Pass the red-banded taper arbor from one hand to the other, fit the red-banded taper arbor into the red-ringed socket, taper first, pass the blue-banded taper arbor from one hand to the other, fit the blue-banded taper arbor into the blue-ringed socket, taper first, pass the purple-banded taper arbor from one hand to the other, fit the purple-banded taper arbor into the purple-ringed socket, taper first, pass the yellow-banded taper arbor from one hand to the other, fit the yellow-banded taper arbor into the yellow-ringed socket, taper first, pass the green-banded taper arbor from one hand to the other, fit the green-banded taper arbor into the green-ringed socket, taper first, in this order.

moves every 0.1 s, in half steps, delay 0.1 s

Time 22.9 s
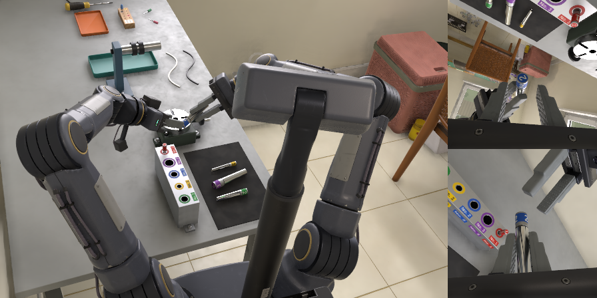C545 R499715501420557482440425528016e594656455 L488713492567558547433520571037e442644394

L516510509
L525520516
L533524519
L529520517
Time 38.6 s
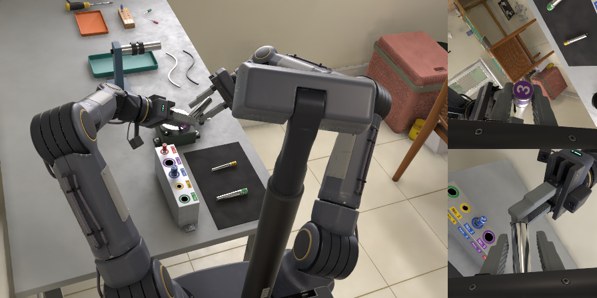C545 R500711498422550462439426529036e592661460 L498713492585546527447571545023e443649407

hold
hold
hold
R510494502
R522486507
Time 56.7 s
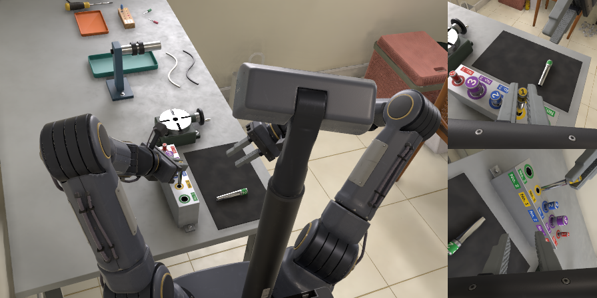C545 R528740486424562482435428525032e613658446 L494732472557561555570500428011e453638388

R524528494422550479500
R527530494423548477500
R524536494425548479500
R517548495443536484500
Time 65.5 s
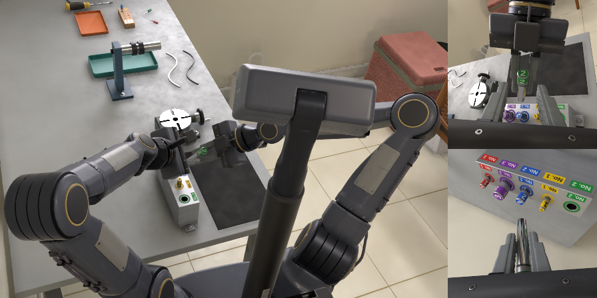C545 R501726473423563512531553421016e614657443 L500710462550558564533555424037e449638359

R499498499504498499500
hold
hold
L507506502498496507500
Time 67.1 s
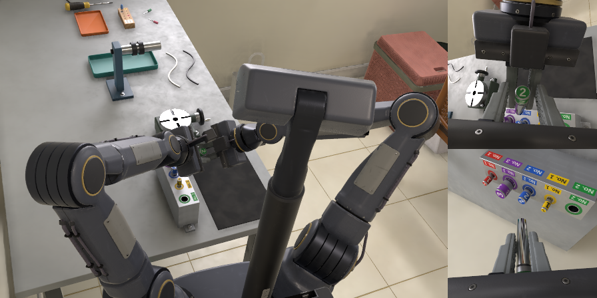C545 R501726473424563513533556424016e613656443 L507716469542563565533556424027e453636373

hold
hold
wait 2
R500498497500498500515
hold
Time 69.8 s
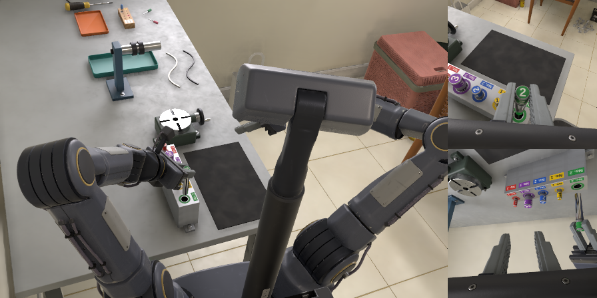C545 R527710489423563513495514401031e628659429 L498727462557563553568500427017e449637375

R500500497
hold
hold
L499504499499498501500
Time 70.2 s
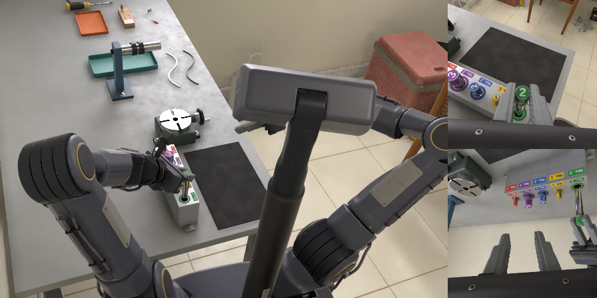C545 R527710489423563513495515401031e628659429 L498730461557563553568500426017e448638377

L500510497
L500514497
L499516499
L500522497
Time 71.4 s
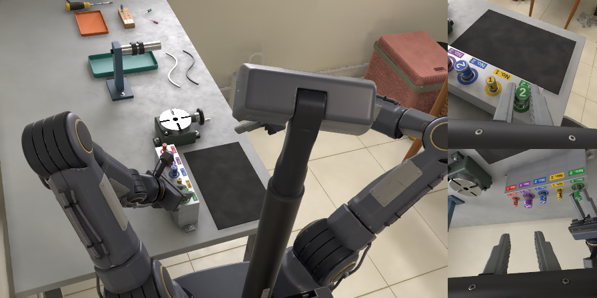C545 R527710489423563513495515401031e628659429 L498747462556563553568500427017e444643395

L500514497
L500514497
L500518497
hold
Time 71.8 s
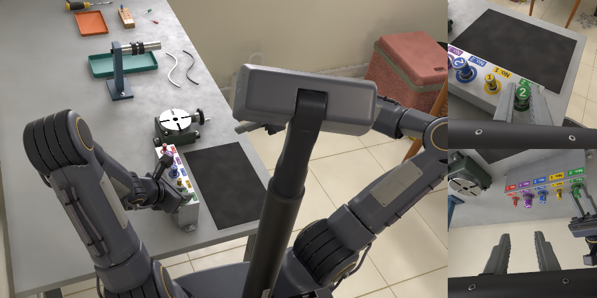C545 R527710489423563513495515401031e628659429 L498748462557562554568501427017e444644397

hold
hold
L500512497
L500506497
L500500497
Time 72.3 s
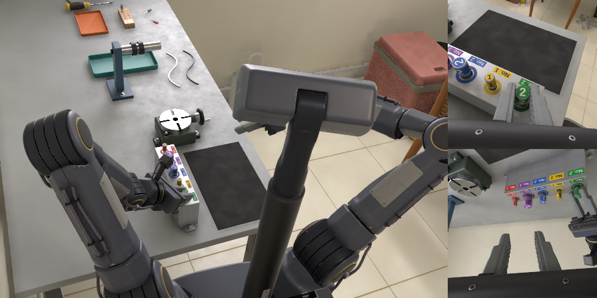C545 R527710489423563513495515401031e628659429 L498748462557562554568501427017e443644397

L500496497
L500494497
hold
hold
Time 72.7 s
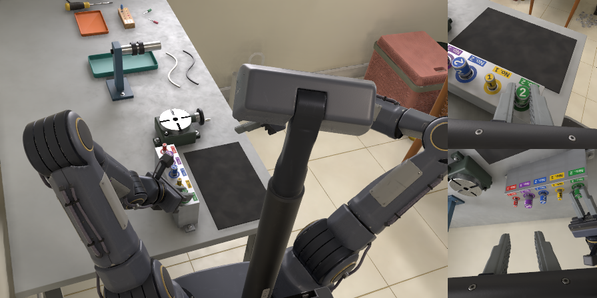C545 R527710490423563513495515401031e628659429 L498748462556563553568500427017e444644396

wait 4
L500496497500500500511
L500498497
hold
hold
hold
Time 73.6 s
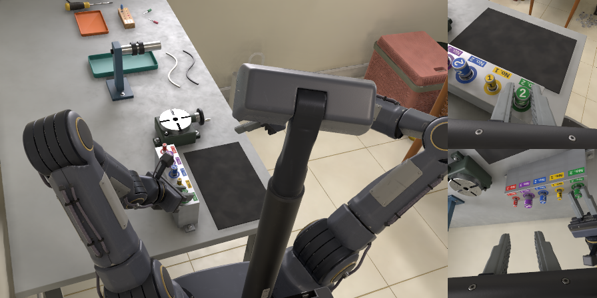C545 R527710489423563513495515401031e628659429 L498748462557563553568500427028e444644397

hold
hold
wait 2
L500502497
hold
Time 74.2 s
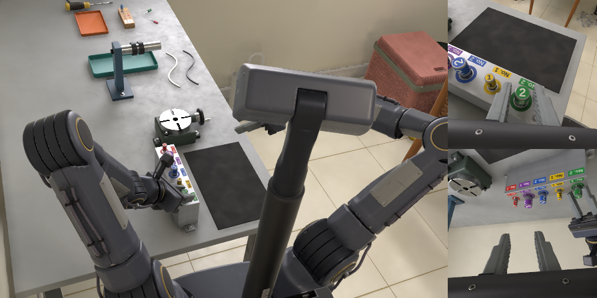C545 R527710489423563513495515401031e628659429 L498748461556564553568500427028e444644396

hold
hold
L495488494
L491472490
L481448488
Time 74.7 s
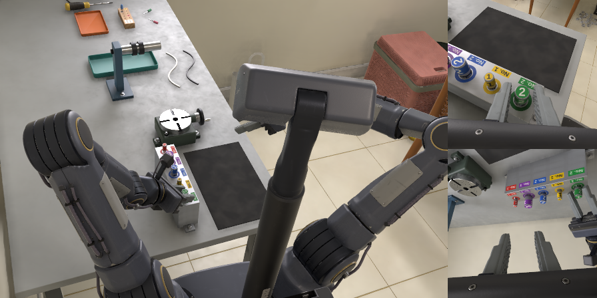C545 R527710489423563513495515401031e628659429 L498748461556564553568500427028e444644396

L471426491
L454410509
L442406528
L440416535
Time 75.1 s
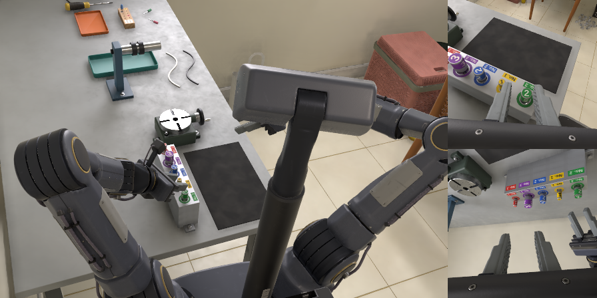C545 R527710489423563513496515401031e628659429 L492733461556563553568501427028e446638378

L447430534
R500498497 L465452526
L478468517
L491486505
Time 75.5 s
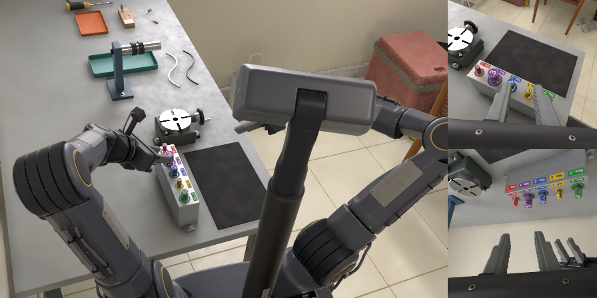C545 R527710489423563513495515401031e628659429 L481718468556564553568500427028e448638372

L497494500
L501498499500500500500
hold
L500500497
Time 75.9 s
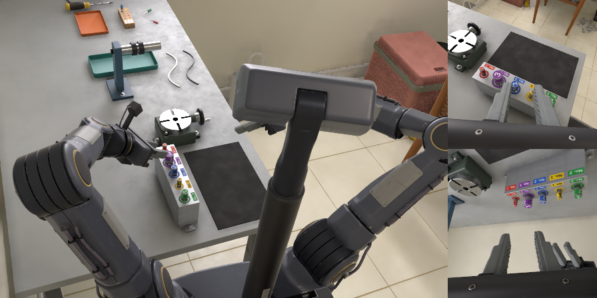C545 R527710489423563513495515401031e628659429 L480717469556564552568500427028e448638371

hold
hold
hold
hold
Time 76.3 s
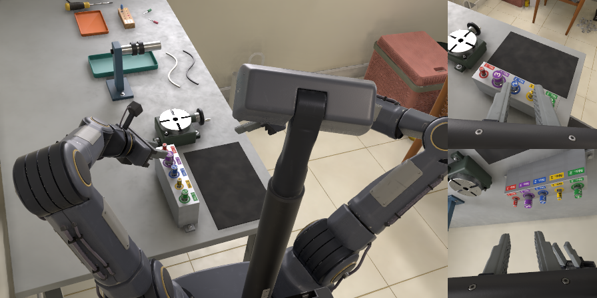C545 R527710489423563513495515401031e628659429 L480717469556564552568500427028e448638372

hold
hold
hold
hold
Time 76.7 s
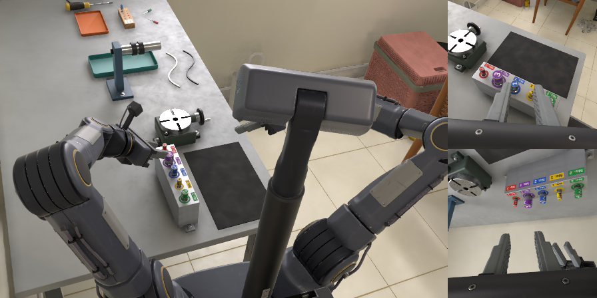C545 R527710489423563513495515401031e628659429 L480717469556564552568500427028e448638371

done
